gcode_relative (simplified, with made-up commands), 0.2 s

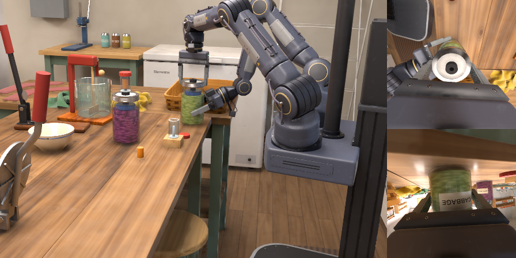R 523 -88 55, 76 50 -42, -55 84 0, 93. L 522 -89 170, 0 0 -100, 98 18 0, 89. Base. Camera -172 1571 530, 37 -88 -29, -92 -39 3

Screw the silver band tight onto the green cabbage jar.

T1 G91 G1 X0.0 Y0.0 Z0.0 A0.0 B0.0 C0.0 S83.5
T2 G91 G1 X-0.3 Y-0.2 Z-0.4 A0.1 B0.2 C-21.9 S79.1
